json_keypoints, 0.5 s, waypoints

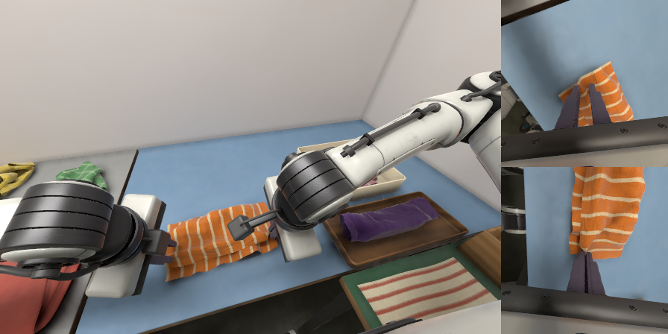R 341 -132 44, 31 -4 -95, 95 -1 31, 2. L 358 105 44, 30 -4 -95, 91 -29 30, 19. Base. Head -15 42. Camera 151 -22 435, 72 -19 -67, -26 -97 0
{"right": {"points": [303.1, -126.5, 157.9, 330.0, -131.5, 40.5, 351.0, -131.9, 47.4]}, "left": {"points": [321.2, 110.3, 158.1, 375.4, 99.8, 49.8, 340.1, 111.1, 38.0]}, "base": [0.0, 0.0, 0.000], "head": [-0.263, 0.732]}

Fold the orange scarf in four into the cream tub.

{"right": {"points": [303.1, -126.5, 157.7, 310.1, -131.2, 33.8, 371.1, -132.1, 53.9]}, "left": {"points": [321.2, 110.3, 158.0, 388.7, 95.6, 54.1, 326.9, 115.3, 33.5]}, "head": [-0.264, 0.732]}
